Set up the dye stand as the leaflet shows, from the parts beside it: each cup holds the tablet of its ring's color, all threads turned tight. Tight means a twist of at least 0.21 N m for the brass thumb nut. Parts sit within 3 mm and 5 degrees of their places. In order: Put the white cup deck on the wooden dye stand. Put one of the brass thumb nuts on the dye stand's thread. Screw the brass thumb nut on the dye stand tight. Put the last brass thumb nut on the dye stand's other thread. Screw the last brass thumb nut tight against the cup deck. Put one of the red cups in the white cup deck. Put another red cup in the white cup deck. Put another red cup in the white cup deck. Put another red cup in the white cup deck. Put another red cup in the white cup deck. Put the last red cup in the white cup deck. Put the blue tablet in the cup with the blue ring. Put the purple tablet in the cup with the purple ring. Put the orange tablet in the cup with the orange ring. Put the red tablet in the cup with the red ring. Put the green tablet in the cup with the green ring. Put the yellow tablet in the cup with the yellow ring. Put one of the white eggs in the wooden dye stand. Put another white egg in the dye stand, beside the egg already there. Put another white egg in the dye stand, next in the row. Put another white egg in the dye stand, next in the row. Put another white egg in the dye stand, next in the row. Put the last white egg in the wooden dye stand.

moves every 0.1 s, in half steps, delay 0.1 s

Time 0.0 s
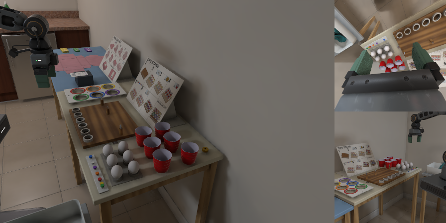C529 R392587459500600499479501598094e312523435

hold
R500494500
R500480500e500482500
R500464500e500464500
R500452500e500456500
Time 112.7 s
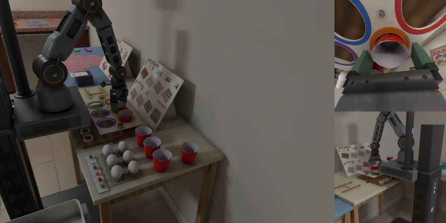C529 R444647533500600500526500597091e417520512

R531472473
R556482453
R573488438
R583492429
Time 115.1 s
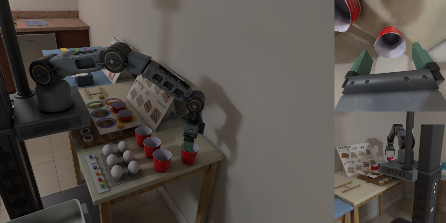C529 R533646454500600499526501596094e457563470

hold
R502524502
R502548502
R500550502
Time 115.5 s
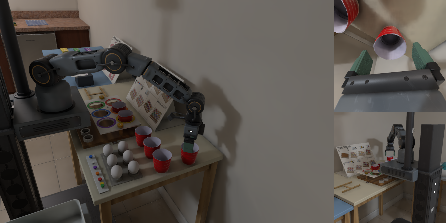C529 R533652454500600499526501596094e458566470

R500536500
R500518500
hold
hold
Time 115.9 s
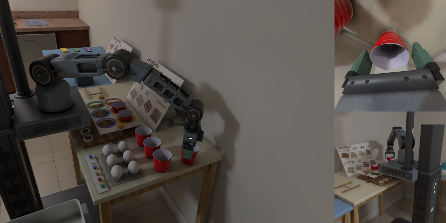C529 R533657454500600499526501596094e458569470

R498498500500500500478
hold
R500500500
hold
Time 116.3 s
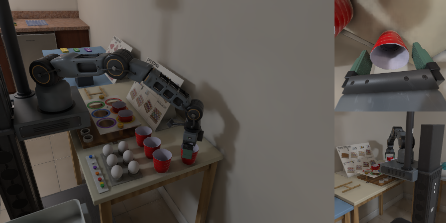C529 R533656454500600499526501596094e458569470

hold
hold
hold
hold
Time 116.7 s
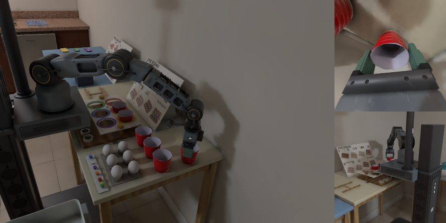C529 R533656454500600499526501596075e458569470

hold
R500500500500500500495
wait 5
R495480505
R486460513
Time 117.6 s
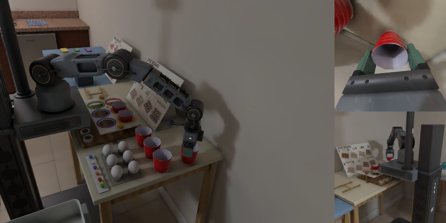C529 R533655455500600499526501596073e458567470

R468448531500500500496
R447446550500500500508
R436448563
R432454566
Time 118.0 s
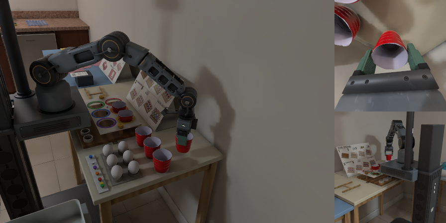C529 R523644465501600499526501596073e451548476

R430460566
R429464568
R429466568
R429468568
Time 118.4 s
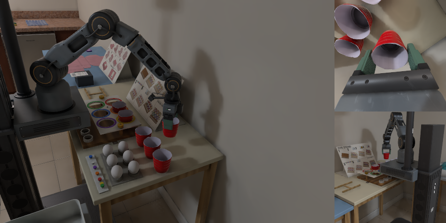C529 R508635480501600499526501597073e441532483

R427470571
R427472571
R427474571
R427476571
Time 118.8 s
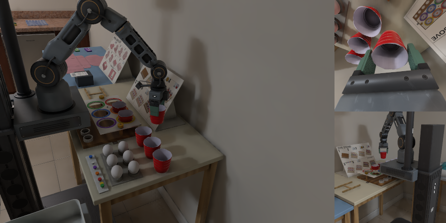C529 R492629495501600499526501597073e429522490

R425478571
R426480573
R427482573
R427484571
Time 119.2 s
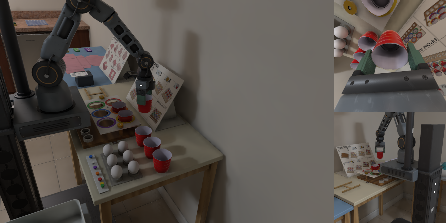C529 R476625511501600499526501597073e417515495

R426486573
R426488573
R426492573
R426496573
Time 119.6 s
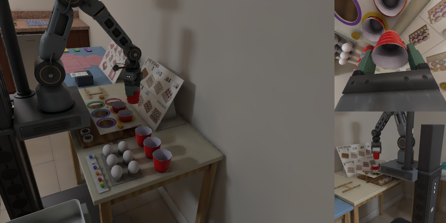C529 R458622529501600499526501597073e407512498

R426500575
R426506573
R426514573
R427524571
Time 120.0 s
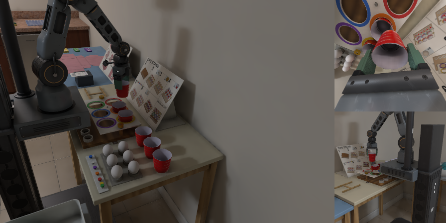C529 R443624543501600499526501597073e401511503

R434542565
R446556554
R467556536
R485548517
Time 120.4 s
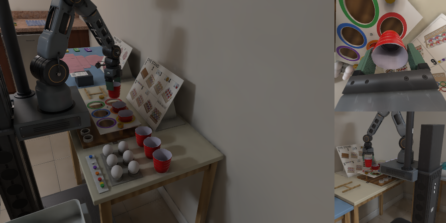C529 R432634554501600499526501597073e403515514

R495528507
R498510502
hold
hold
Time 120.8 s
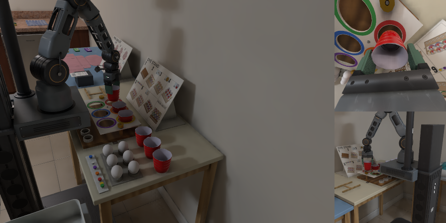C529 R431638555501600500526500597073e404517517

R502522500
R500546500
R500556500
R500552500
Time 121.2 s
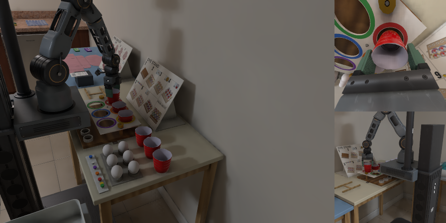C529 R431646555501600499526501597073e408521522

R500540498
R500526500502500500518
R500512500
R500502500500500500500
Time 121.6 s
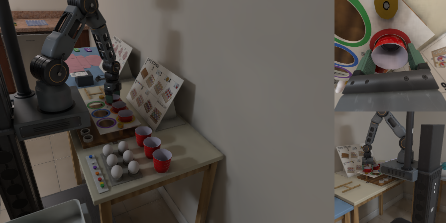C529 R431652555501600500526500597073e411525526

hold
hold
hold
hold
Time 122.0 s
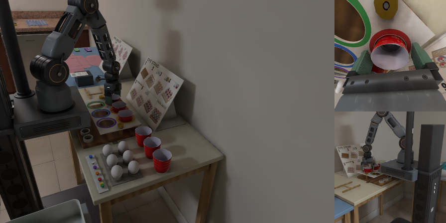C529 R431652555501600500526500597091e411525526

hold
R500478500
R502458498500500500503
R510460488
R518472472500502500500
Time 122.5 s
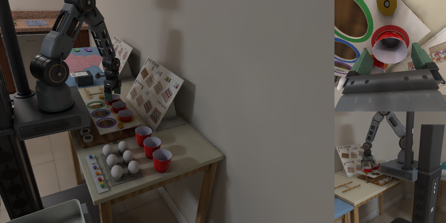C529 R432646554501600500526500597091e408521522

R536482447500504500500
R550486426500506500500
R555492415500506500500
R557494412498506500500
